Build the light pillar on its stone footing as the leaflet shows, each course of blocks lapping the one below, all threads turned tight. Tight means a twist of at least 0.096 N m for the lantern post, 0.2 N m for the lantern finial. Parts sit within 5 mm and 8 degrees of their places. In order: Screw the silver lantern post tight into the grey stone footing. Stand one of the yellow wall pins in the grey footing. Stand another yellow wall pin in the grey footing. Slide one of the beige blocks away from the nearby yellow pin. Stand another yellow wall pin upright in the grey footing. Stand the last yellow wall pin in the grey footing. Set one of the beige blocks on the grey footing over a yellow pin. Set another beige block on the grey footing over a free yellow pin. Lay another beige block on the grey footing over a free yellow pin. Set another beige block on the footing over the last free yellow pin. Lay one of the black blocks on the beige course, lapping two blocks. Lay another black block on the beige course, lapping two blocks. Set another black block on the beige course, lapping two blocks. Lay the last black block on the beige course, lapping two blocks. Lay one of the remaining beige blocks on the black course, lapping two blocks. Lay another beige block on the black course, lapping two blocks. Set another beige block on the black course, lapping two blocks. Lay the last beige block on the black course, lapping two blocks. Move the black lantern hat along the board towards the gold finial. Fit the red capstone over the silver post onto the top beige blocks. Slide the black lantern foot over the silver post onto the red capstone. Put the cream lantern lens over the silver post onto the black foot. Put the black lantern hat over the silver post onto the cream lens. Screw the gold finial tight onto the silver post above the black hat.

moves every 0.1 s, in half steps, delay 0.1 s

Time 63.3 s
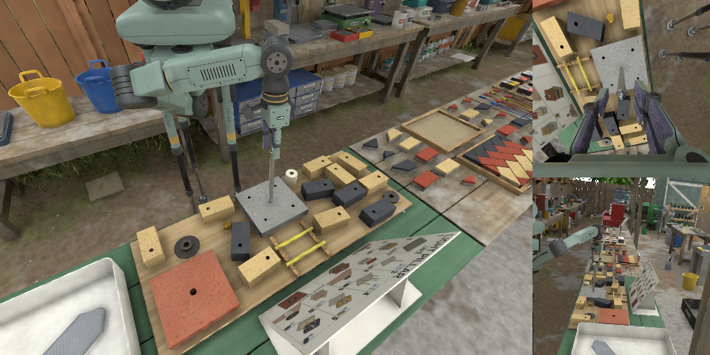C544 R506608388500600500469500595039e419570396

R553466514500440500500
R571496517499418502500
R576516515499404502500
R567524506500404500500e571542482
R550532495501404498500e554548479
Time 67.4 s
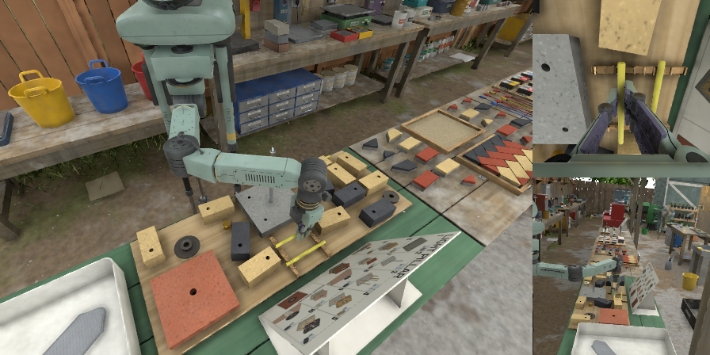C544 R529665356500600500553500415008e443612382

R500372500
R500374500
R502396501500500500500
R500426500
R500462500
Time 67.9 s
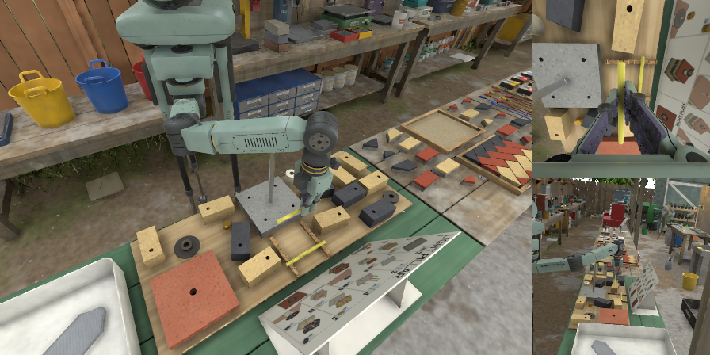C544 R529634356500600500553500415008e447596386

hold
hold
hold
hold
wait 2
R499504502501498498500
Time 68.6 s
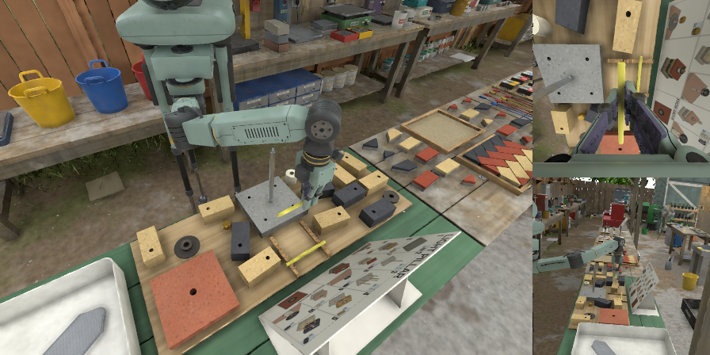C544 R529629356500600500553500415008e448594387

R501512509504492495500
R501522518507486490500e472508490
R501532529511480483500e453506489
R498540540519474475500e438504487
R495542552528470470500e429512488
